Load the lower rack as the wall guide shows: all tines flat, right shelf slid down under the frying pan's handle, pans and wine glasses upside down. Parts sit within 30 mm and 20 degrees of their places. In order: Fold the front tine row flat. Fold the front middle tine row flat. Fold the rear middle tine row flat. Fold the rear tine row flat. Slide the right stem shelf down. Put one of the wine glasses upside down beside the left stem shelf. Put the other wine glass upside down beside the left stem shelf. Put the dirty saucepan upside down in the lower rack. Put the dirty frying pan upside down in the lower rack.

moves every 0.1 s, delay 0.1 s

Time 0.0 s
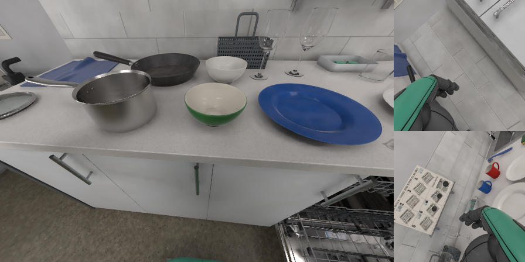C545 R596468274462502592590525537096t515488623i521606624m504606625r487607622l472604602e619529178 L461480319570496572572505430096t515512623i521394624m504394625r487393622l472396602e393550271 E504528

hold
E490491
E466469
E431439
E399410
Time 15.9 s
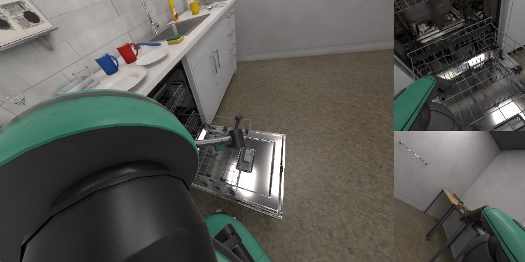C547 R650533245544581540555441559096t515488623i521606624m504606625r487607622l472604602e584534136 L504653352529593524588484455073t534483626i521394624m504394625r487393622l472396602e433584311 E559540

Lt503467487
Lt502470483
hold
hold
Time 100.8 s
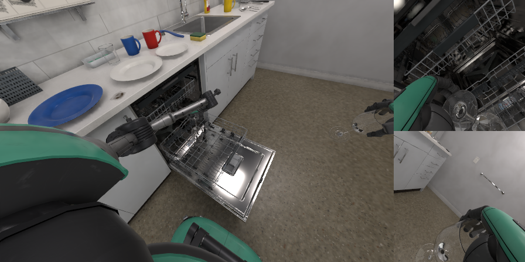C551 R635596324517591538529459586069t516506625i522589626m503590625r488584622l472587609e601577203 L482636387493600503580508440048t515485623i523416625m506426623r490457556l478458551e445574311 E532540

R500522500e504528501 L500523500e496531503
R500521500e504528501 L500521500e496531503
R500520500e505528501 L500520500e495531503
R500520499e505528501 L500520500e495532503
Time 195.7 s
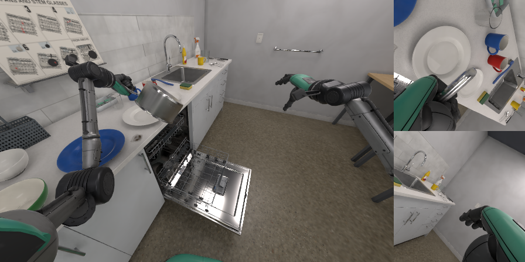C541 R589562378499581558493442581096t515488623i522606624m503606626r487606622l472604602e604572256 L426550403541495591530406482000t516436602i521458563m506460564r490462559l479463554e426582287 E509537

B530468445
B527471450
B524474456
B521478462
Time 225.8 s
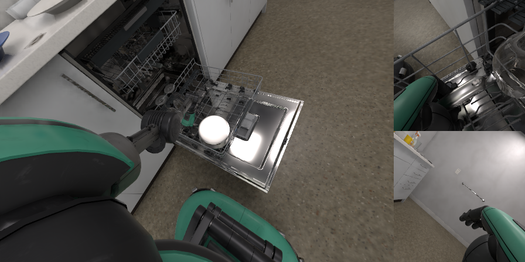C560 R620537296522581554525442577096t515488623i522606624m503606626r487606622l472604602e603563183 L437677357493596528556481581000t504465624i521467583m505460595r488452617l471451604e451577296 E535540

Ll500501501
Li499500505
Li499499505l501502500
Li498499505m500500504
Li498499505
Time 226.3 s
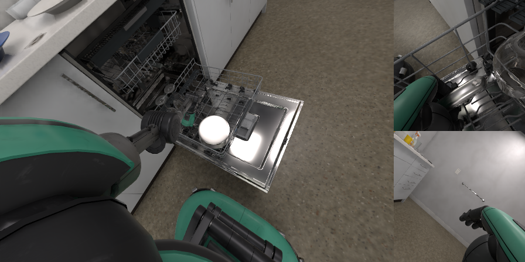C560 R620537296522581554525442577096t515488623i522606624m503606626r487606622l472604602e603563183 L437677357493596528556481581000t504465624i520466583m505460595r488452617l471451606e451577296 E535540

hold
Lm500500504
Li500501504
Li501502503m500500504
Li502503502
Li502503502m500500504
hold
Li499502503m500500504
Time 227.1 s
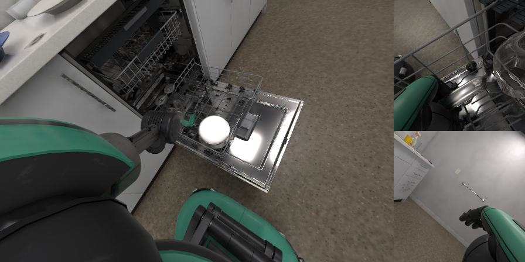C560 R620537296522581554525442577096t515488623i522606624m503606626r487606622l472604602e603563183 L437677357493596528556481581000t506465624i522468585m505460596r488452617l471451606e451577296 E535540

Li498500503m500500504
Li498499505m500500504
Li498498505
Li498498506m500500504
Li498498506m500500504
Lm500500504
Lm500500504
Li499500504m500500504
Li500501503m500500504
Li500502502
Li501503501m499499504
Li501504501
hold
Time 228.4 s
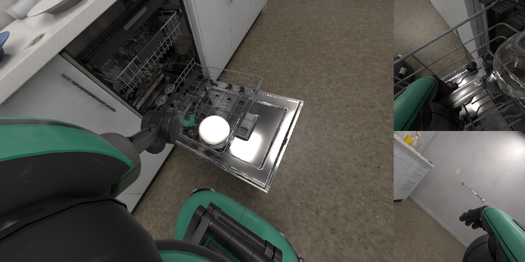C560 R620537296522581554525442577096t515488623i522606624m503606626r487606622l472604602e603563183 L437677357493596528556481581000t505467624i520467586m506460599r488452617l471451606e451577296 E535540

Li499502502m500500504
Li498501503
Li498499505m500500504
Li498498506
Li498497507m500500504
Li499497507
Li499497507m500500504
Li499498506m500499504
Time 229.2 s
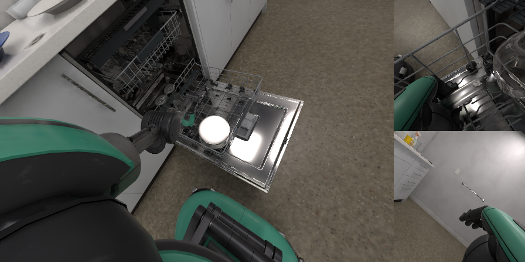C560 R620537296522581554525442577096t515488623i522606624m503606626r487606622l472604602e603563183 L437677357493596528556481581000t503466624i520467589m505458606r488452617l471451606e451577296 E535540

Li500499505m500499504
Li501502503m500499504
Li501504501m500499504
Li501505500m500499504
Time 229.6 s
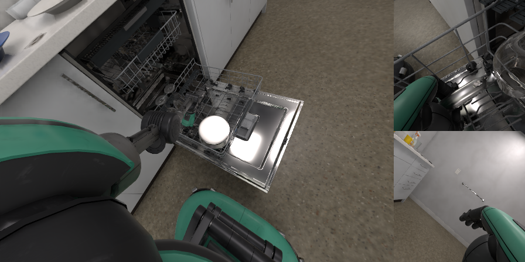C560 R620537296522581554525442577096t515488623i522606624m503606626r487606622l472604602e603563183 L437677357493596528556481581000t504466624i520466591m505457610r488452617l471451606e451577296 E535540

Li501505499m500499504
Li500504500m500499504
Li498502502m500498504
Li498500504m500498504
Li498498506m500498504
Li499495507m500498503
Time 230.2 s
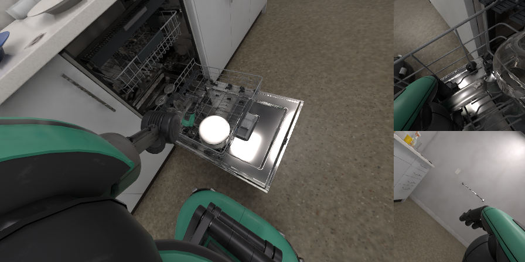C560 R620537296522581554525442577096t515488623i522606624m503606626r487606622l472604602e603563183 L437677357493596528556481581000t503465624i520469593m505453617r488452617l471451606e451577296 E535540

Li499493509
Li500493509
Li501493508
Li501496506
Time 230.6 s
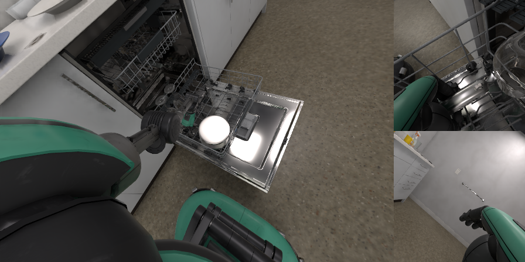C560 R620537296522581554525442577096t515488623i522606624m503606626r487606622l472604602e603563183 L437677357493596528556481581000t503462623i519464599m505451620r488452617l471451606e451577296 E535540

Li501500503
Li500506499
Lt509507501i500491515m499488505r500487505l500493502
Lt508513501i501461524m499487505r500482505l502482504
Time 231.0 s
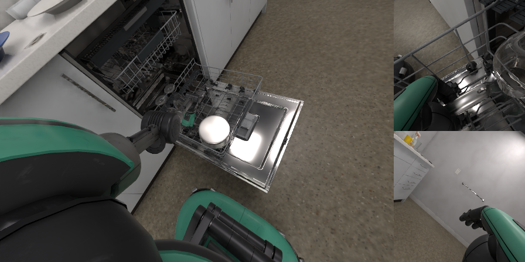C560 R620537296522581554525442577096t515488623i522606624m503606626r487606622l472604602e603563183 L437677357493596528556481581000t506462624i520463604m505450620r488452617l471451606e451577296 E535540

Lt509520500i501450519m499484503r500479504l501478503
Lt504516499i501458505m500483501r500487501l500482501
Li501468500r500489500l500488500
Lt499502500i500476498l501493500
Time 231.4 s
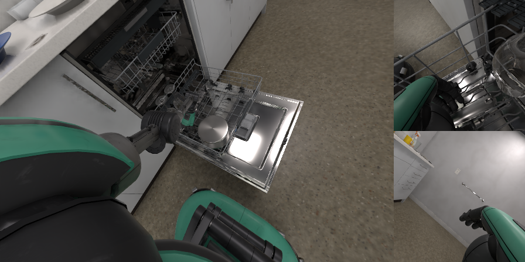C560 R620537296522581554525442577096t515488623i522606624m503606626r487606622l472604602e603564184 L438676358493596528556481581041t516482624i521422626m504429625r488429622l471427609e451577297 E535540

hold
Li501486499
Li501491499
Li501494499
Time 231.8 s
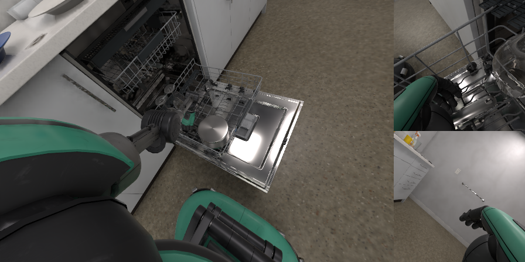C560 R620538296522581554525442577096t515488623i522606624m503606626r487606622l472604602e603564184 L438676358492596527556481581048t515482624i521414626m504425625r488424621l473422609e451577297 E535540

Li501496500
Li501497500
Li500499501
L499505499i500501501
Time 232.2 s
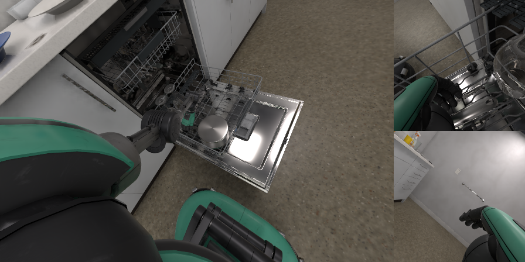C560 R620537296522581554525442577096t515488623i522606624m503606626r487606622l472604602e603564184 L437676357492596527556482581047t515482624i521415625m504425625r488424621l473422609e451577297 E535540

Li500502501
Li500503500
Li500504500
Li500506500
Li500507500
Li500508500
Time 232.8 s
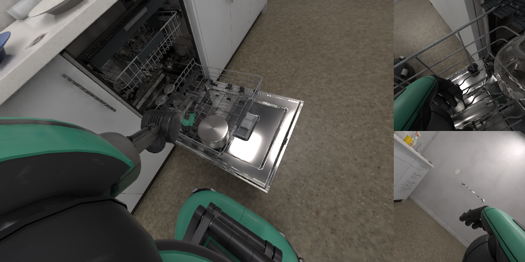C560 R620537296522581554525442577096t515488623i522606624m503606626r487606622l472604602e603564184 L437676357491596527555482581046t515482624i521418626m504425625r488424621l473422609e451577297 E535540

Li500509500
Li500507500
hold
hold
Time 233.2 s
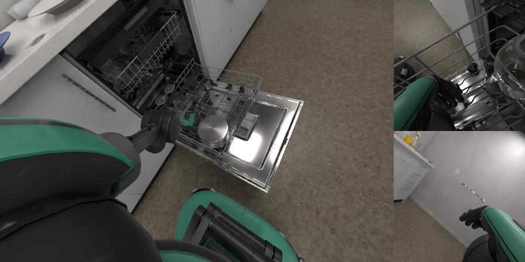C560 R620537296522581554525442577096t515488623i522606624m503606626r487606622l472604602e603564184 L437676357492596527555482581042t515482624i521425626m504425625r488424621l473422609e451577297 E535540

hold
hold
hold
Li500501500
hold
Li499500500
hold
Li500499500r499500500
Li500499500r499499500
hold
Li500499500
Lr500499501
Li500498500
hold
Li500498501
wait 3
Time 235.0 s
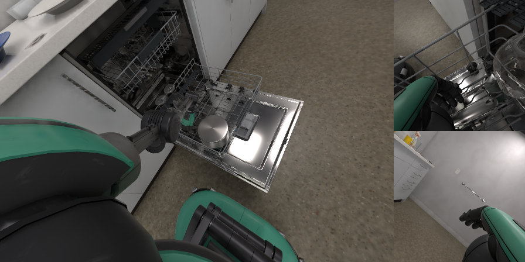C560 R620537296522581554525442577096t515488623i522606624m503606626r487606622l472604602e603564184 L437676357492596527556482581042t515482624i521426625m504425625r487424622l473422609e451577297 E535540

hold
Li500497500
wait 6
Li500497501r500499500
hold
hold
hold
Li500496500
hold
hold
hold
hold
Lr500500501
Li500496501
hold
hold
Lr500501500
hold
hold
hold
hold
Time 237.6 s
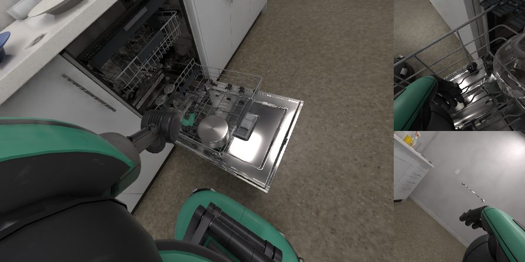C560 R620537296522581554525442577096t515488623i522606624m503606626r487606622l472604602e603564184 L437676357492596527556481581042t515482624i521425626m504425625r488424622l473422609e451577297 E535540

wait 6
Lr500499499
hold
hold
hold
Lr500500501
Li501496500
hold
Lr500501500
hold
hold
hold
hold
hold
Li500496500
Li499496501
hold
hold
hold
hold
hold
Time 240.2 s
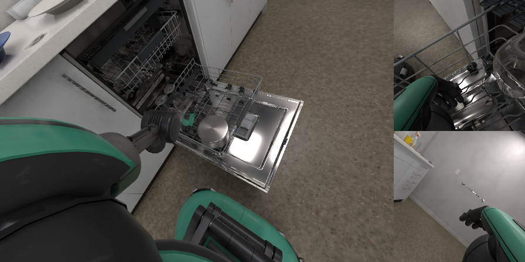C560 R620537296522581554525442577096t515488623i522606624m503606626r487606622l472604602e603563184 L437676357492596527556481581042t515482624i521425625m504425625r488425622l473422609e451577297 E535540

hold
hold
hold
Li501496500
hold
hold
Li500496501
Lr500499500
hold
Li500497501
hold
hold
hold
hold
hold
hold
hold
hold
Li500496500
hold
hold
hold
Li500496501
Lr500501500
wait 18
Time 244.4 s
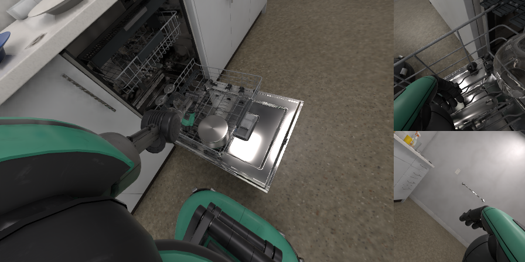C560 R620537296522581554525442577096t515488623i522606624m503606626r487606622l472604602e603564184 L437676357492596527556481581042t515482624i521425625m504425625r488425621l473422609e451577297 E535540

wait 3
L500494497
L501484495
L501475494i500501499
L503468493i500503499
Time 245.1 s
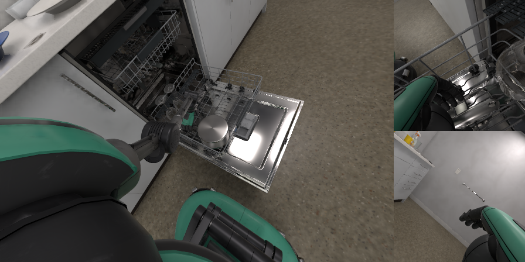C560 R620537296522581554525442577096t515488623i522606624m503606626r487606622l472604602e604563183 L437672356493596527555481581044t515482624i521421626m504425625r488425621l473422609e449582290 E535540

L505462490
L512455484
L518449480500501500500i500501500e503515469
L521445485503506500500e504512473
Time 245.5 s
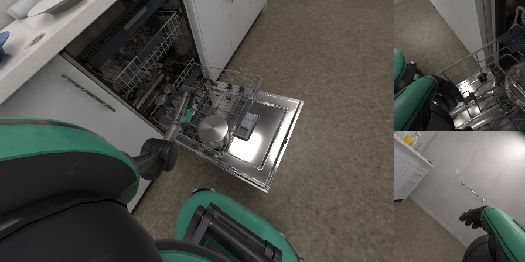C560 R620537296522581554525442577096t515488623i522606624m503606626r487606622l472604602e604563183 L441655351493596528556481581043t515482624i521424625m504425625r488425621l473422609e445590279 E535540

L522443495506512501500e507508479
R500500500 L522443508509519502500e505504487
L521443517511524503500
L521443522513528503500
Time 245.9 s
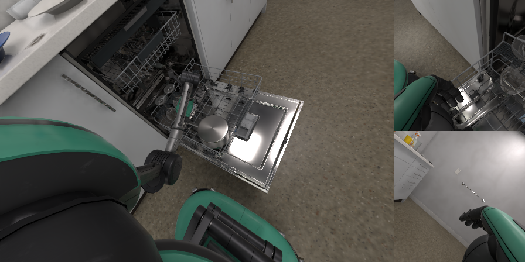C560 R620537296522581554525442577096t515488623i522606624m503606626r487606622l472604602e603564183 L450632351498592538571474566042t515482624i521425625m504425625r488425621l473422609e447593270 E535540

L521442523514529503500
L522442522513529504500
L523442520512529505500e483493515
L525442518511530506500e482490519
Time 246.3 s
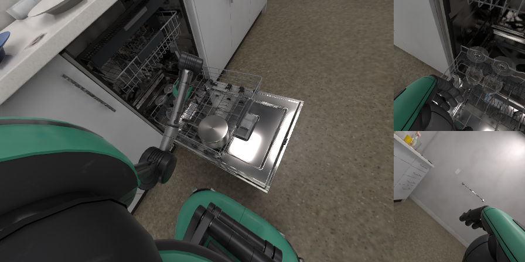C560 R620537296522581554525442577096t515488623i522606624m503606626r487606622l472604602e603564183 L459609361512585552591470528042t515482624i521425625m504425625r488425621l473422609e442592272 E535540

L526441517510530508500e484488522
L526441516510530509500e488486524
L526442515510530509500e489485524
L528442512509531510500e490483525
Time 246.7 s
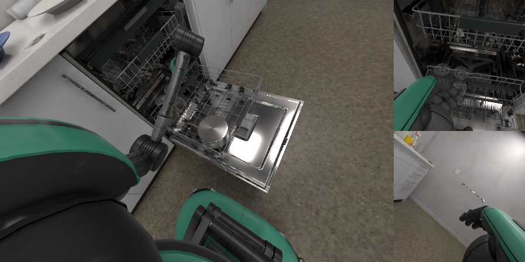C560 R620537296522581554525442577096t515488623i522606624m503606626r487606622l472604602e603564183 L470584368525579556597480484042t515482624i521425625m504425625r488425621l473422609e436588280 E535540

L530442509509532512500e491481526
L532443506509532513500e493479526
L533444504509533514500e495478526
L533445503510533515500e496476525
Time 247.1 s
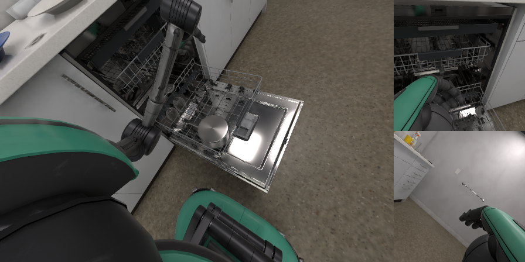C560 R620537296522581554525442577096t515488623i522606624m503606626r487606622l472604602e603564183 L483561371536578551582501442042t515482624i521425625m504425625r488425621l473422609e433580291 E535540

L533449501510532516500e498476523
L534454497510532516500e499477521
L534459493510532517500e499479518
L534465490511531517500e498480515
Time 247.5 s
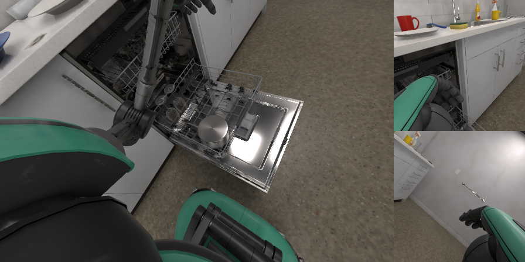C560 R620537296522581554525442577096t515488623i522606624m503606626r487606622l472604602e603563183 L497541370539580545545526415042t515482624i521425625m504425625r488425621l473422609e432570301 E535540

L533470488511531517500
L532478485512531517500
L531486483512531516500
L529498481513530516500
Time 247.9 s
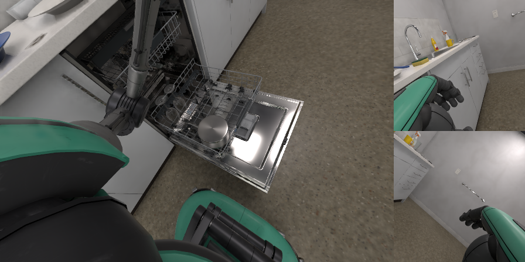C560 R620537296522581554525442577096t515488623i522606624m503606626r487606622l472604602e603564183 L510530365536583542497546411042t515482624i521425625m504425625r488425621l473422609e432562307 E535540

L527508480514530515500
L524521478515531514500
L520528478514529512500
L511521485509519507500
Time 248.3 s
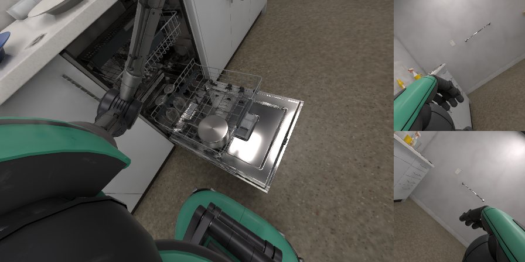C560 R620537296522581554525442577096t515488623i522606624m503606626r487606622l472604602e603564183 L520535357536582544451556433042t515482624i521425625m504425625r488425621l473422609e426561306 E535540

L504509494503508502500
hold
hold
hold
hold
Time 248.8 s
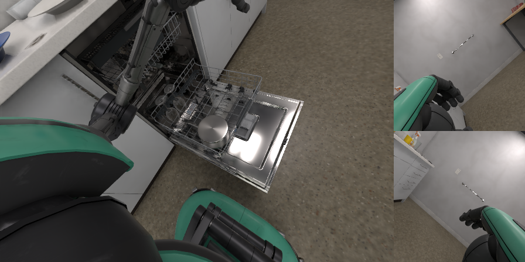C560 R620537296522581554525442577096t515488623i522606624m503606626r487606622l472604602e603564183 L522539354537582544442558443042t515482624i521425625m504425625r488425621l473422609e421562303 E535540

R500498499 L500498500
R499494499e499495499 L500494499e499495499
R499488499e498490498 L499489499501500500500e500490497
R499483499501500500500e496483497 L499483499e500486494
R499481499e495479496 L499481499e501482492
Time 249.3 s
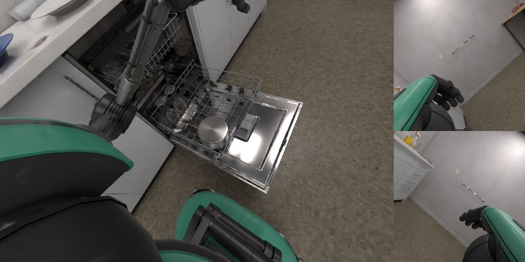C560 R620537296522581554525442577096t515488623i522606624m503606626r487606622l472604602e603564184 L523538355538581544442558443042t515482624i521425625m504425625r488425621l473422609e422562304 E535540

R500477499e494474496 L500477499e500476491
R500474499e494471496 L499474499e500473491
R500471499500500499500e494470497 L499470499501500499500e501472492
R499471499e495471498 L500472499e502473492
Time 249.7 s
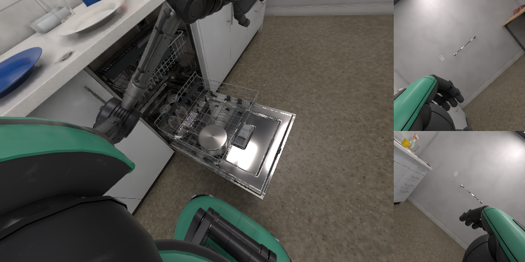C558 R624540299523581554526441576096t515488623i522606624m503606626r487606622l472604602e604566186 L527541359538581544441558444042t515482624i521425625m504425625r488425621l473422609e426565307 E535540

R500475500e494473497 L500476500500500500500e501474492
R500478500e493473497 L500478500e500474492
R500478500e493474496 L500478500e500474491
R499477500501500500500e493473496 L500477499e500474491
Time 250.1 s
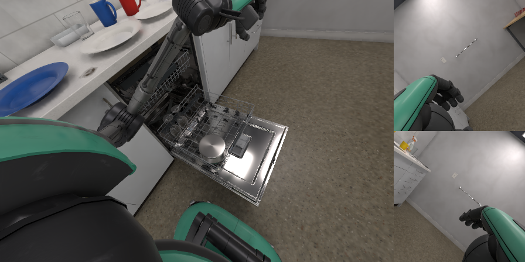C555 R628543303524580554526441576096t515488623i522606624m503606626r487606622l472604602e604567189 L532544364539581544440559445042t515482624i521425625m504425625r488425621l473422609e431568310 E535540

R500477500e494473497 L500478500e500474492
R500479499e494474497 L500479500e499475492
R500480500e494475498 L500480500e499476492
R500478500e494474499 L500478499e500475492
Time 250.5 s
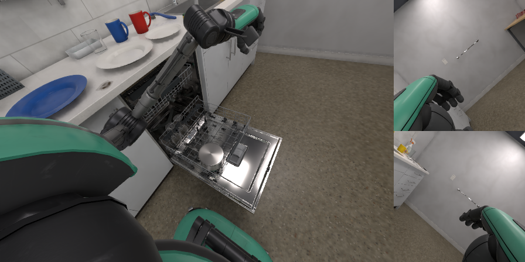C553 R632546307525580554527440575096t515488623i522606624m503606626r487606622l472604602e604569192 L537548369540581544440559446042t515482624i521425625m504425625r488425621l473422609e435570313 E535540

R500478500e494474498 L500478500e500475492
R500478499e495473498 L500477500e500474493
R500480500e495474498 L500480500e500475493
R500479500e495475499 L500480500e500476493
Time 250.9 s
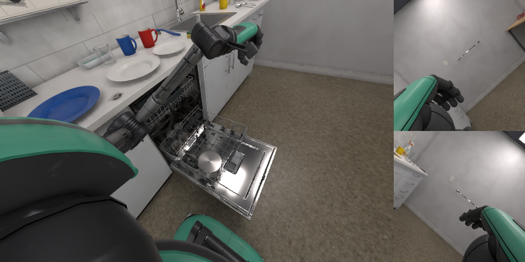C550 R636550310525580554528440575096t515488623i522606624m503606626r487606622l472604602e605571195 L541551373540581543440559446042t515482624i521425625m504425625r488425621l473422609e439572315 E535540

R500479500500500501500e495475500 L500479500e501476493
R500479500e495475499 L500479500e500476494
R500479500e495475500 L500479500e501476494
R500479500e495475500 L500479500e501476494
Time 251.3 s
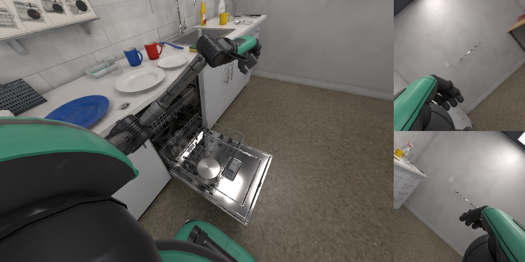C548 R639553314525580554528441575096t515488623i522606624m503606626r487606622l472604602e605572199 L545554377540581543439559446042t515482624i521425625m504425625r488425621l473422609e442573317 E535540

R500478500e496475500 L500478500e501476494
R500479500e496475500 L500479500e501476495
R500480500499500500500e496476500 L499480500e501477495
R500479500e496476500 L500479500e501477495
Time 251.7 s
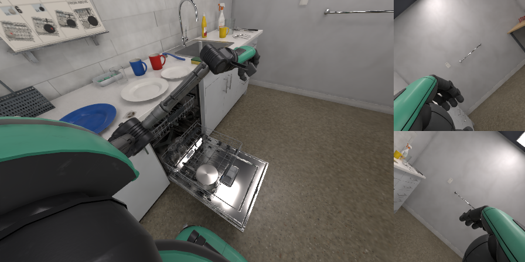C546 R642555318525580554529441575096t515488623i522606624m503606626r487606622l472604602e606573202 L548556381540581543439559447042t515482624i521425625m504425625r488425621l473422609e445574318 E535540

R500479500e496476500 L500480500499500500500e502477495
R500479500e496476499 L500479500e502477495
R500480500e496476500 L500479500e502477495
R500480500e496477500 L500480500e502477495
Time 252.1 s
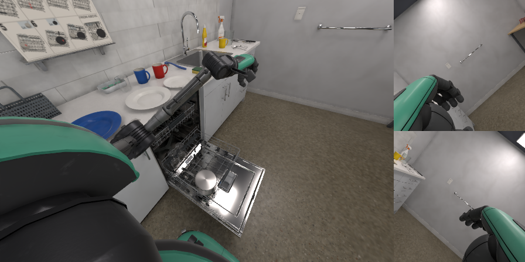C544 R644557321525581553529441576096t515488623i522606624m503606626r487606622l472604602e607573205 L550558384541581542439558446042t515482624i521425625m504425625r488425621l473422609e448575320 E535540

R500482500e496478500 L500482500e501479495
R500486500e496479499 L500486500500500501500e501480494
R500490500e496484499 L500490500e502486495
R500494501e498491501 L500494500e502493497
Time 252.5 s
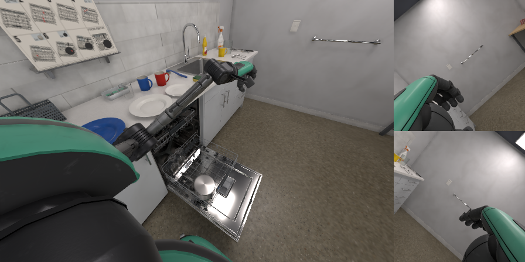C543 R646559323525581553529441576096t515488623i522606624m503606626r487606622l472604602e607574207 L552561387540581542439558446042t515482624i521425625m504425625r488425621l473422609e451576320 E535540

Re499498502
hold
hold
R500498499 L500498500
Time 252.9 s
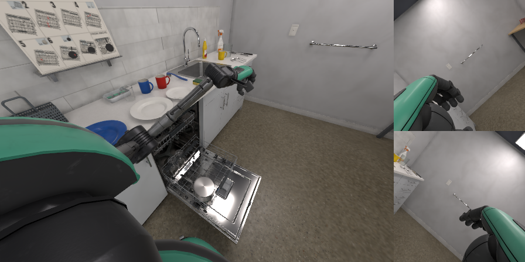C543 R647561324525581553529441576096t515488623i522606624m503606626r487606622l472604602e606575208 L553563388540582542438558446042t515482624i521425625m504425625r488425621l473422609e452577320 E535540

R500498499500500500500
hold
hold
B498501501
